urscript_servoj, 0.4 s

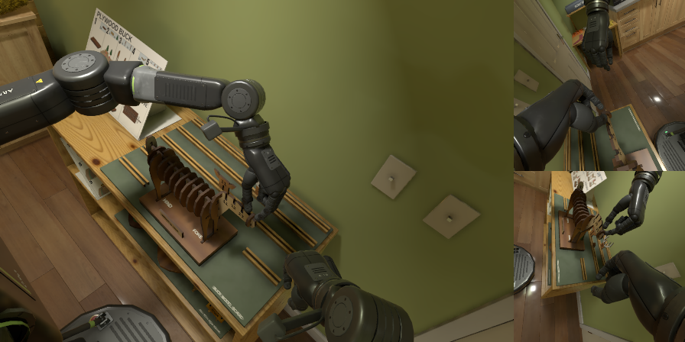R joints 79 85 -60 110 113 -75 -29, 375 -352 1155, 0 0 -100, 58 82 0, 5, tips 15 32 125, 16 61 125, 6 44 74, -10 41 66, -21 39 60. L joints 98 -6 -84 54 123 -69 -24, 439 -199 1170, -26 -5 -96, -7 100 -3, 3, tips 15 -34 124, 16 -60 126, 6 -44 68, -10 -41 61, -22 -40 55. Torso joints 376. Base. Camera 145 -382 1703, 54 36 -76, 68 -72 14
servoj([1.3715, 1.4851, -1.0481, 1.9186, 1.9725, -1.3103, -0.5061]) # right
rq_move(241) # right
set_thumb([0.015, 0.032, 0.125]) # right
set_index([0.016, 0.061, 0.125]) # right
set_middle([0.006, 0.044, 0.074]) # right
set_ring([-0.010, 0.041, 0.066]) # right
set_little([-0.021, 0.039, 0.060]) # right
servoj([1.7142, -0.1034, -1.4716, 0.9400, 2.1500, -1.2048, -0.4154]) # left
rq_move(247) # left
set_thumb([0.015, -0.034, 0.124]) # left
set_index([0.016, -0.060, 0.126]) # left
set_middle([0.006, -0.044, 0.068]) # left
set_ring([-0.010, -0.041, 0.061]) # left
set_little([-0.022, -0.040, 0.055]) # left
set_torso([0.376])
set_base([0.000, 0.000, 0.0000])

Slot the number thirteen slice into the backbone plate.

servoj([1.3687, 1.4854, -1.0504, 1.9204, 1.9706, -1.3059, -0.5066]) # right
rq_move(240) # right
set_middle([0.007, 0.044, 0.073]) # right
servoj([1.7789, -0.0325, -1.5346, 1.0068, 2.1341, -1.1450, -0.2611]) # left
rq_move(244) # left
set_thumb([0.015, -0.033, 0.124]) # left
set_index([0.015, -0.061, 0.126]) # left
set_middle([0.006, -0.044, 0.070]) # left
set_ring([-0.010, -0.041, 0.063]) # left
set_little([-0.021, -0.039, 0.058]) # left
set_torso([0.378])
